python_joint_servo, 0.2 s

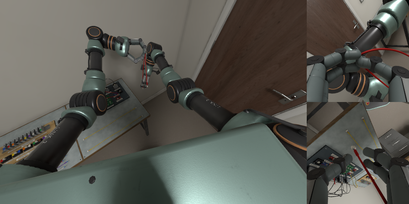R joints 56 -9 38 23 -108 -159, 595 -47 255, -31 41 -86, -93 6 36, 18, tips 0 -18 146, 12 17 147, -12 17 146. L joints 58 -11 51 72 -105 -23, 591 -82 490, -30 -91 -27, -67 41 -62, 0, tips 0 6 130, 12 -3 131, -12 -3 131. Torso joints 889. Base. Camera 122 -15 812, 49 -11 -86, -22 -98 0
right.servo_j([0.974, -0.162, 0.671, 0.400, -1.893, -2.775])
right.gripper.move(0.018)
right.move_thumb(0.000, -0.018, 0.146)
right.move_index(0.012, 0.017, 0.147)
right.move_middle(-0.012, 0.017, 0.146)
left.servo_j([1.020, -0.197, 0.892, 1.260, -1.837, -0.403])
left.gripper.move(0.000)
left.move_thumb(0.000, 0.006, 0.130)
left.move_index(0.012, -0.003, 0.131)
left.move_middle(-0.012, -0.003, 0.131)
torso.move(0.889)
base.move(0.000, 0.000, 0.000)

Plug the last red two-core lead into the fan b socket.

right.move_middle(-0.012, 0.017, 0.147)
left.gripper.move(0.001)
left.move_thumb(0.000, -0.009, 0.118)
left.move_index(0.012, 0.009, 0.122)
left.move_middle(-0.012, 0.009, 0.122)
